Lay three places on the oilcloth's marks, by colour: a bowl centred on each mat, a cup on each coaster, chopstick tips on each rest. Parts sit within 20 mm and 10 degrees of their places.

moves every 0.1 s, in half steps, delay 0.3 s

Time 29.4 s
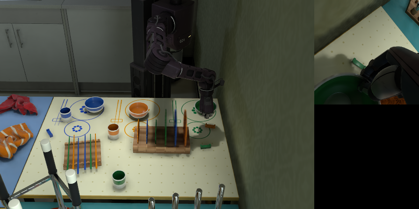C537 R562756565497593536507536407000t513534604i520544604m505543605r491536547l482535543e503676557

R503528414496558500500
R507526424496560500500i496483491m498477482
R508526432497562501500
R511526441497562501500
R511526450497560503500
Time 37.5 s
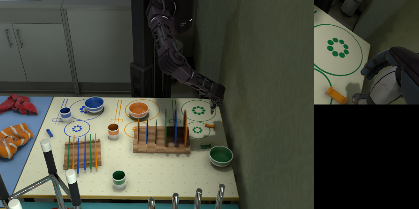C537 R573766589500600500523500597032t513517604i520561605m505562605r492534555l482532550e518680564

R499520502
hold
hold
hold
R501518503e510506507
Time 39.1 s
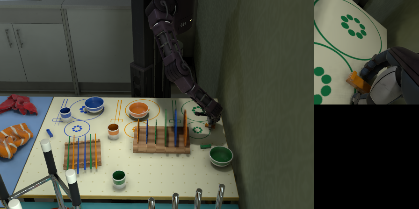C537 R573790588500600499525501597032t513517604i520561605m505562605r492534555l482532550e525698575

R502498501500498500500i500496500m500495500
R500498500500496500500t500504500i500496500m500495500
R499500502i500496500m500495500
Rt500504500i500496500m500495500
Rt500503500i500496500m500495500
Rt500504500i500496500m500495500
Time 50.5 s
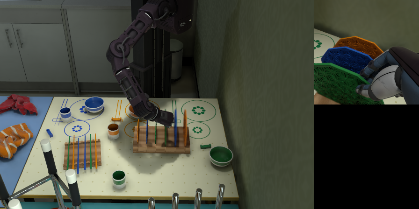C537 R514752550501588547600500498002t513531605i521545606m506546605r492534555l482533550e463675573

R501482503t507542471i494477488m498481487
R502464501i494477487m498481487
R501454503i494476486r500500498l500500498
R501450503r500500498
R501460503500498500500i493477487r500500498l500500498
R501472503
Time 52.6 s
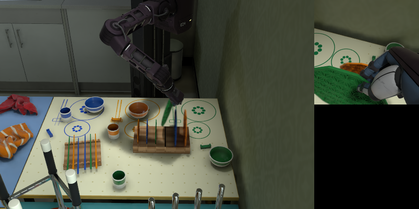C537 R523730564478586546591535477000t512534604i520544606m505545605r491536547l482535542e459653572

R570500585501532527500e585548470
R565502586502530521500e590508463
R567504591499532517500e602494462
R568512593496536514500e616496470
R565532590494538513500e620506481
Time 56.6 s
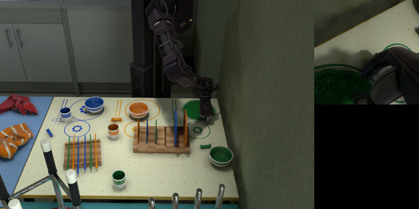C537 R568788606489590541522543412033t512517605i519565604m505562605r491534551l482533547e525698575

R495452482478492495500
R484446486486488498500
R488464493r500499501
hold
hold
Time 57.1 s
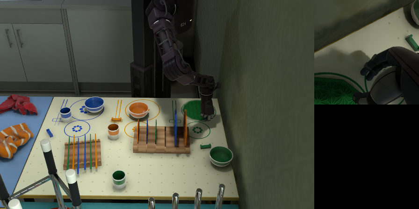C537 R568781600488591539526540412029t513519605i520560605m505560605r491534555l482533550e523693571

R497496503499496502500t500498500i500501501m500502500e503492497
R468474503498478504500t500486500i500513501m500514500e486474483
R435454504495460507500t500475500i500524500m500525500e463458470
R410454502488444508500t500474499i500523499m500525500e448460470
R397466501482436507500e442468477
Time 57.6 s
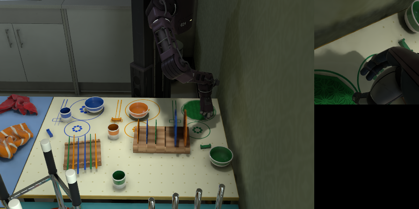C537 R566777599486592536530539413031t513518605i520562605m505561605r491533556l482533550e521690569

R392482496472432503500i500507498e431484487
R395492491465430500500i500503499e406506500
R398500488460430496500m500501500e380520515
R404506484459434495500e369518525
R413514484458436492500e378512534
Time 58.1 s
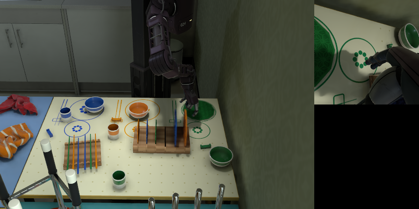C537 R540768597469595507571528435080t512490603i520588604m505589606r491533556l482533550e508682563

R421524487458436490500e392506537
R433530488463440490500e416506537
R447534492469448491500e440506532
R461528494477462492500e460508526
R477518498485476494500
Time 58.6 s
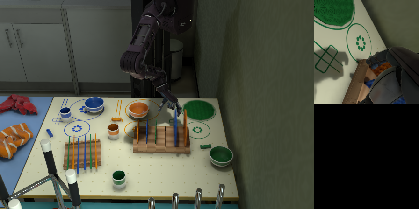C537 R517772592485589457598507480080t512489603i520589604m505590606r491533556l482533550e477685570

R489508500493488497500
hold
hold
hold
hold
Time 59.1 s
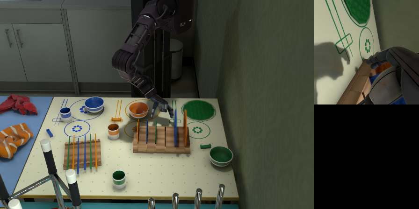C537 R510777590503582442600501505080t512489603i520589604m505590606r491533556l482533550e468687575

hold
R504500500
hold
R503500499
hold
hold
R502500501
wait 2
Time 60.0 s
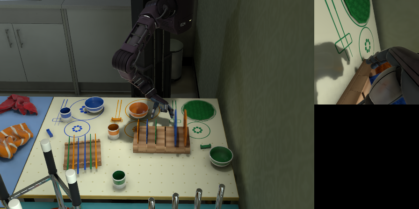C537 R510777590502582443600501505080t512489603i520589604m505590606r491533556l482533550e468687575

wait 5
R501512494
R500526485
R501536478
R502536477
R502530477500500500500
R503522479
R501514478
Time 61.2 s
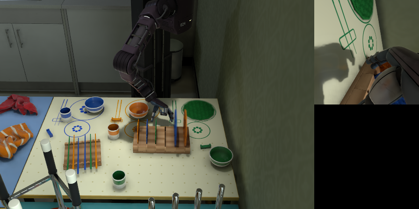C537 R510781587503582443600500505080t512489603i520589604m505590606r491533556l482533550e470689575

R502506477
R501500472
R501498463
R500500450498500499500
R500502445t495501500m497500500
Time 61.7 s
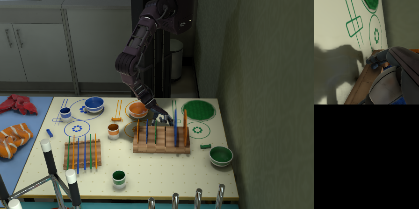C537 R510787581503582443600500505080t513489603i520589604m506590606r491533556l482533550e471691575

R501500448m496499500
R501500452t494501500
R501500463m496499500
R501498474t494501500
R502498486m497498500
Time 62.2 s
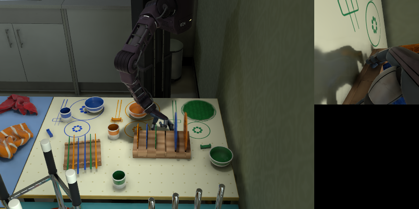C537 R510787571503582443600500506080t515489603i520589604m507591605r491533556l482533550e471687574

hold
hold
Rm497498501
hold
hold
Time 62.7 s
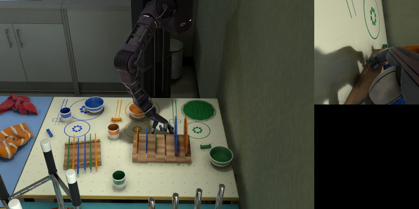C537 R509787566503582443600500506080t513489603i520589604m505590605r491533556l482533550e471686573

hold
Rm499499500
Rt499501500
Rm500499500
hold
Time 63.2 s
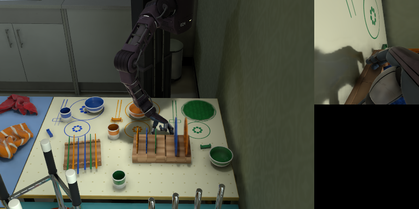C537 R510787566503582443600500506080t511490603i520589604m504589605r491533556l482533550e471686573

hold
Rm501500500
Rt501500500
hold
Rm501501500
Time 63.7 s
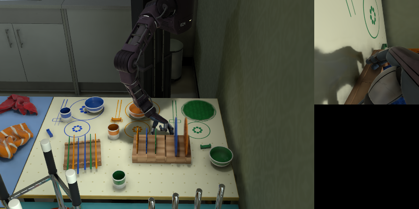C537 R510787565503582443600500505080t511490603i520589604m504589605r491533556l482533550e471686573

Rt501499500
hold
R502498501
hold
R502498505
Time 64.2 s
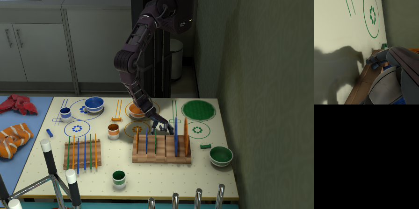C537 R510787565503582443600500505080t512490603i520589604m505590605r491533556l482533550e471686573

R502494516
R501484527
R501470533
R502466531
R503478519
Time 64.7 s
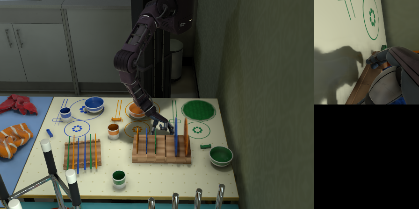C537 R510786567503582443600500506080t513489603i520589604m505590605r491533556l482533550e470686573

hold
hold
R497468497504502506500t500504501i500496501m500496500
R492436488505504513500t500512501i500484501m500488500
R488420464507506518500t500511501m500488500
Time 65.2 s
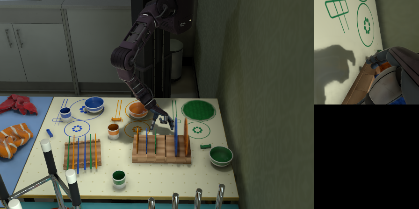C537 R510781572503582443600500505080t513489603i520589604m505590605r491533556l482533550e468683573

R484422443510506522500t500513500i500488500m500488500
R482432431512508523500t500512500i500488500m500488500
R484444432510508522500t500512500i500488500m500488500
R489462449509506515500t500513500i500488500m500488500
R495478467505504509500t500511500i500495500m500488500
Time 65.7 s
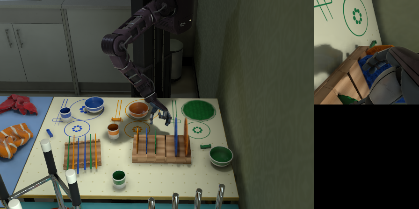C537 R506764563488585448599514501057t513504604i520572605m505575605r491533556l482533550e460666573

R498490484t500509500i500495500m500495500
R500498496t500503500m500496500
R500500500t500499500i500499500
Rt501507498i499496499m500494498r500501499l500500499
Rt500501500i500499500m500499500r500501500l500500501
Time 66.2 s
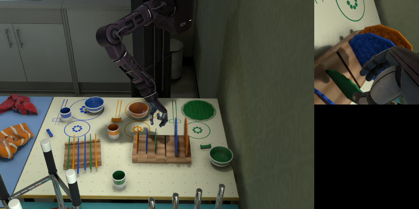C537 R503757554478586453597524499025t513521605i520558605m505559605r491533556l482533550e455657575

Rt500507499i499496499m500497499r500500499l500500499
Rt499498501i500501501m500502501r500500501l500500501
R499500502i500502500
hold
Rt500499500
hold
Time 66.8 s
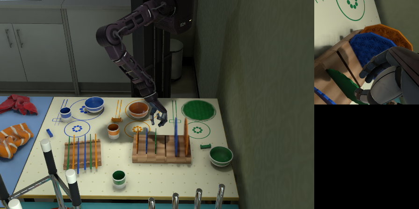C537 R503757553478586453597524498017t513525604i519554605m505555605r492534555l482533550e455657575

hold
R501512492
R500524485501502503500
R499530482
R500528485500502500500
R502522490
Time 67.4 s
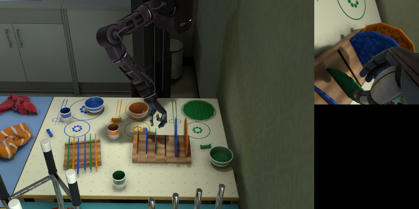C537 R502759552478586453597524498022t512522604i520557605m505557605r492534556l482533551e455657575

R503514493
R502506496
hold
hold
hold
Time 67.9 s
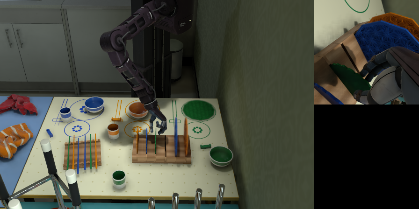C537 R502765549477586454597524497022t512522604i520557605m505557605r492534556l482533551e458662573

Rt500505500i500496500m500495500
R502498501500498500500
Rt500505500i500496500m500494500
R501500503500498500500t500505500i500496500m500494500
R501500503500498500500t500504500i500496500m500494500
Rt500505500i500496500m500494500
Rt500505500i500496500m500494499
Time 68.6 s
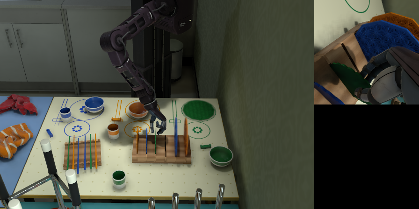C537 R502765549478586454597524498013t512527605i520553605m505552606r492534556l482533551e458662573

Rt500505500i500496500
Rt500500499i500496500m500499499
Rt500500499i500495500
Rt501511497i499497499m499495498r500500499l501500499
R502496501t503529487i497490495m498487493r500500497l501500498
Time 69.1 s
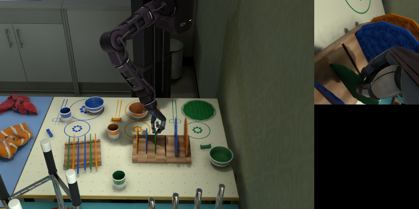C537 R502765549478586454597524499001t513532605i520547605m506545606r492534556l482533551e458662573

R502480501t506541474i496483490m498481488
R502464501t507542470i496479488m497478485l500500498
R501454503i496480489m496478484r500500498l500500498
R501452503i497481489r500500498
R502460501r500500498l501500498
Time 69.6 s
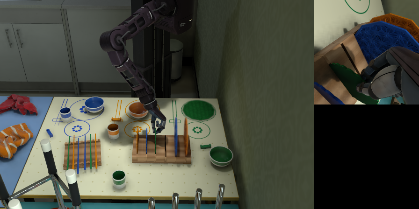C537 R502764549478586454597524499000t513534605i519545605m507544605r492534554l482533549e458661573

R502474501t506540471r500500498
R502488501
Rt506539472i496479488m497478484r500500498l500500498
R502498501
hold
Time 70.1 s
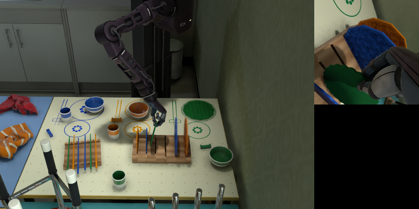C537 R502754549478586453597524499000t513536604i519545605m506544605r492534551l483533546e453654576

R504498506r500501498l500501499
R514498532506506507500
R526498564512510512500
R540498592519514517500
R553502602521518518500
R568508600522520519500
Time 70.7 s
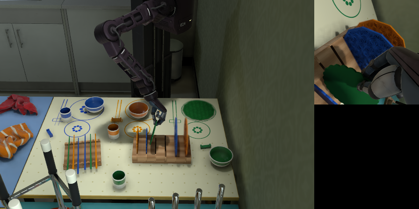C537 R503753551476586455597526498000t513535604i519545605m506544605r492534548l482534544e453654576

R580514592523522521500e578572458
R594516570523522521500e604574456
R607518549522522519500t505539473r500501499l500501499e620568461
R617524527523524517500
R622526510523524517500
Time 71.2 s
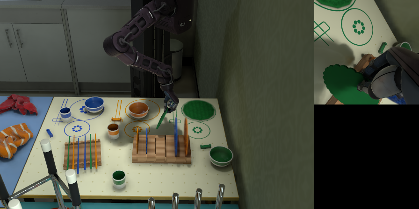C537 R517755577456587478590542489000t513535604i519545605m506544605r492535548l482534544e465667569

R617530497521524516500
R605536490519522513500
R577546488514516508500
R553556488508510506500
R534562491504506502500i496480489m497477483r499501500
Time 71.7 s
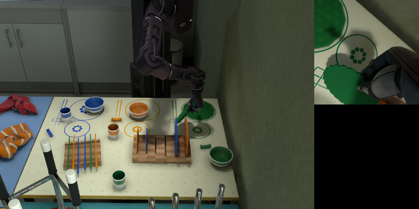C537 R546761583441580506578559481000t513535604i519545605m505544605r492535547l482535543e497682563

R528566495
R526562496
R525558493
R519550495t505537474i496479488m497476482
R512540497e529516519
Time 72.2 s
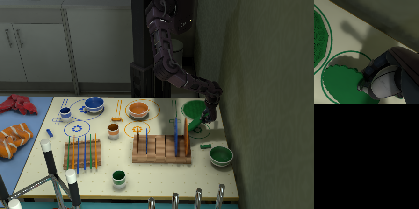C537 R561776581438576518573565479000t513536604i519545605m505544605r491536547l482535543e514692568

R507526499t506536475m497474479e519510513
R504516500
hold
R500504500
hold
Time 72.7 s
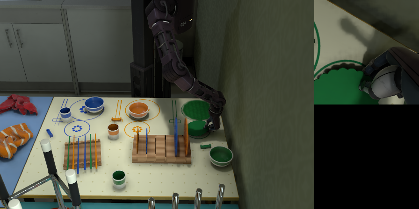C537 R566787580437576518573565479000t511537603i519547605m506545607r491536547l482535543e523698574

hold
R500502500498498495500t503520491i498487495m499485491
R500502500498498490500t500499500i500499500m500499500
R498502499496500485500t500498500i500502500m500502500
R497500501495500481500t500497499i500502499m501504499
R497496501493500475500t501490500i500508499m500511498r500500501l500500501
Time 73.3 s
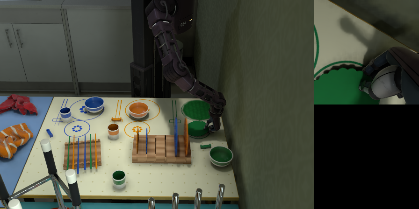C537 R566788580437576517573565479000t511536603i519548605m505545607r491536547l482535543e523698575

R497496503492500473500t501483501i500513499m500515497r501497503l501498502
R497496503492500473500t502483501i500513499m500511498r500499504l501498504
R499496502493500477500t501492501i500506500m500504500r500499503l500499503
R509500500500500500500t500499501i500503501m500499501r500501504
R519498497506500520500l500500503
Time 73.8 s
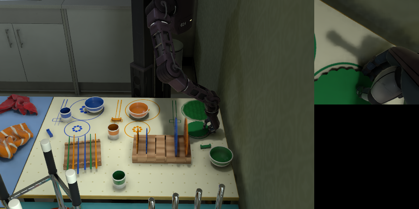C537 R566788579451586513583551477019t512526604i520558605m505557605r491535548l482534544e515698572

R526484496503500508500t500502500i501501501r500500503
R527468494496502485500
R517452486493510477500i500497500l500500501
R510444478494520480500i500495500r500499501e464474478
R499454467492538483500e460478482
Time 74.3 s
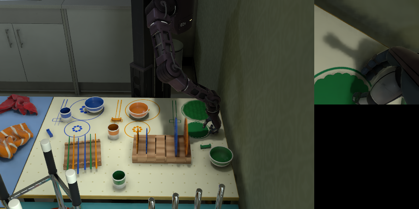C537 R569787579453587513584549476031t512519605i520564606m505560606r492535554l482533548e516697572

R488468458490554483500l501500501
R478482446487566481500
R470494443485570480500
R471502441481574483500
R472506444479574484500
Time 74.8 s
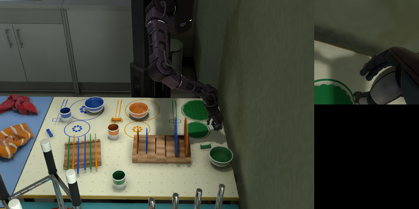C537 R571776571473595515582531451028t513519605i520560606m505560606r492534555l482533550e506693568

R477512448477570488500
R480514456479560493500e508524517
R485514469485546495500
R492512483490530498500
R496506494494514499500
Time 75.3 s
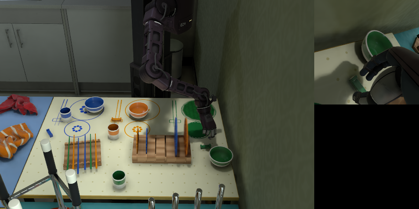C537 R565776556497600508537509408028t513519605i520559606m505560606r492534555l482533550e497698572

hold
R499500502
hold
R501502503t500498500i500502500m500502500
R501516503500502500500
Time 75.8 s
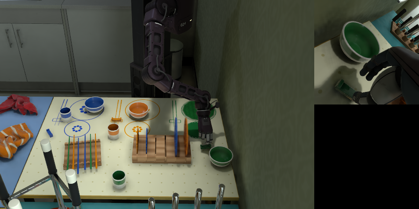C537 R562779550500600500514500401028t513519605i520559606m505560606r492534555l482533550e499701574

R500534504t500498500
R500544504500502500500
R501542503500502500500
R501532503500502500500
R499520502
R499508502
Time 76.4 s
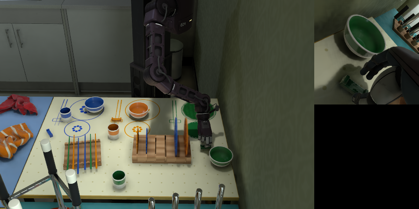C537 R562785551500600500513500401031t512517605i520561606m505562606r492534555l482533550e502705577

hold
hold
Rt500506500i500494500m500494500
R502500501500498500500
Rt500505500i500493500m500494500
R501498503500496500500t500505500i500493500m500494500
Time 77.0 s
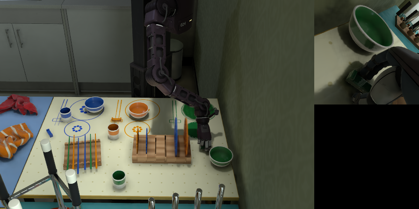C537 R562790551500600500512500401032t512517605i520561606m505562606r492534555l482533550e504707579

R499498502t500504500i500493500m500494500
Rt500505500i500493500m500494500
Rt500500499i500498499m500494499
Rt500506498i499496498m500497498
R501500503t501514496i498494497m500496497r500500498l500500498
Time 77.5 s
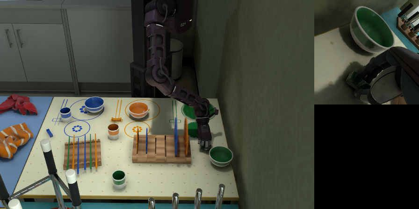C537 R562790551500600500515500401014t513525605i520551606m505553606r492534555l482533550e503707579

R501496503t502520493i498491497m500494496
R501484503t502520494m499493497r500500497l500500498
R499468502t502518494i498490497m499492497l501500498
R501460503r500500498e488478482
R500460500r500500498l500500498
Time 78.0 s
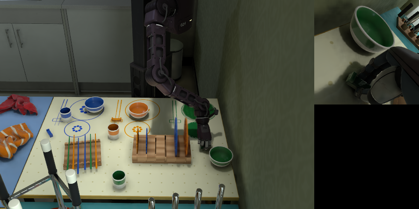C537 R562790551500600500515500401011t512526604i520549605m506550605r492533554l482533549e503707579

R502470501r500500498l500500498
R501480503
R501488503r500500498l500500498
hold
hold
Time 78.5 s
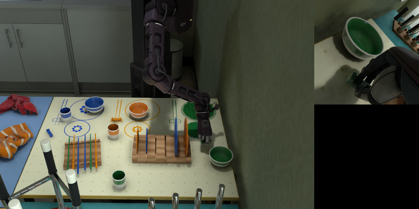C537 R562781551500600500514500401011t512527604i520550606m505551605r492533551l482533546e500702575

Rr500501499l500501499
R498494504499498502500
R490472513504484506500
R479446523509466510500
R469424535511452514500r499501499l500501499
R464410541514444517500
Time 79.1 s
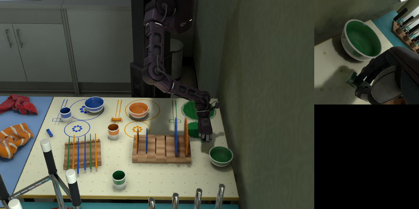C537 R562779551499600500515500401011t512527604i520550606m505551605r492534548l482534543e500702575

R463406545513438519500
R465412546511436520500
R465430544510434517500r500501499
R466448542512434512500
R470470539514436508500
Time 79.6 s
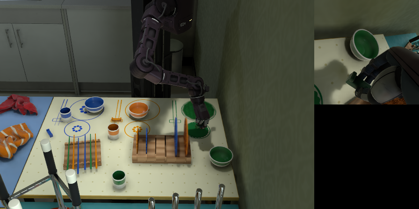C537 R554760559485599506554514417011t512527604i520550606m505551605r491535547l482535543e486686567

R473488536515438506500
R474496534516440507500
R473498536516440507500
R476500535513438506500
R476500535512438503500e492482499
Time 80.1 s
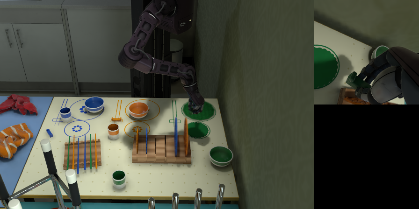C537 R545749570472596503588527461011t512527604i520550606m505551605r491536547l482535542e476674566

R476500535511438500500
R478498534512440499500
R480500535513438495500
R481500533514438493500
R478504534515438496500
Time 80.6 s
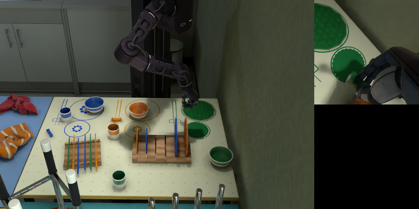C537 R538748578468595497593532517011t512527604i520550606m505551605r491536547l482535542e472669566

R480512535515436496500
R482532536512436492500
R484552537511436490500
R486574537511436485500
R486588537513436481500
